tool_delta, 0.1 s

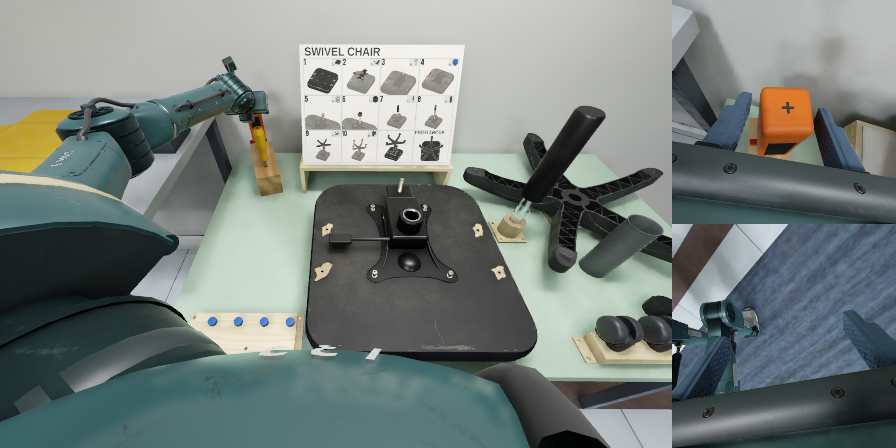R 484 337 -98, -1 100 -1, 85 0 -53, 110. L -240 382 789, -8 58 81, 100 0 9, 62. Base. Head 32 48. Camera 588, 0 74 67, 100 0 0

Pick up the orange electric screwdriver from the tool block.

R500500500 L501500516500500500500 B500500500
